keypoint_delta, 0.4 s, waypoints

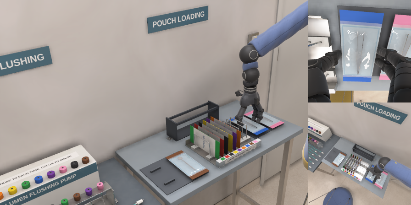R 426 826 1397, 3 100 1, 84 -3 55, 86, tips 0 -56 177, 15 52 178, -15 52 178. Base. Camera 859, -3 44 90, 100 6 0

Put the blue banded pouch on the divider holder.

R498430501513500508486501491t500503500i500497500m500498500 B500500500
